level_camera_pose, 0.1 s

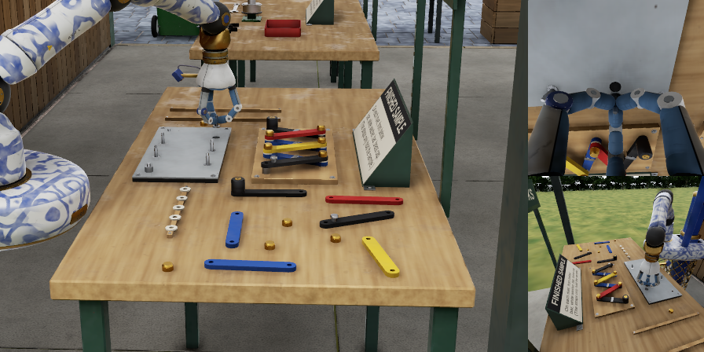R -113 584 2015, 0 100 0, 59 0 81, 3, tips 0 -10 132, 8 5 132, -8 4 131. Base. Camera 1491, 0 34 94, 100 0 0
R472646754500600500559500581003t500500500i500500500m500500500 B500500500

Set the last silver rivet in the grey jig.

R472647754500600500559500581000t500506495i491494492m507495495
